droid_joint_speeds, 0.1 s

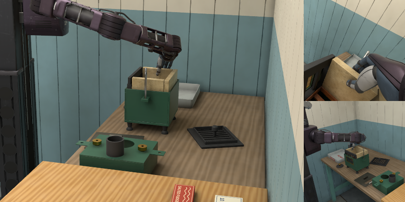R joints 77 30 -98 63 141 -62 -72, 512 -42 205, -26 22 -94, 5 97 22, 13, tips 13 26 104, 18 53 105, 3 50 105, -10 48 102, -23 49 92. Torso joints 709. Base. Camera 516 -1966 683, -1 95 -30, 100 2 3

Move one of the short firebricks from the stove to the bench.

[-0.29, 0.00, 0.60, -0.01, -0.53, -0.20, 0.23, 1.00, -0.012, -0.004, 0.003, 0.000, 0.000, 0.000, 0.000, 0.000, 0.000, 0.000, 0.000, 0.000, 0.000, 0.000, 0.000, -0.002, 0.000, 0.000, 0.00]
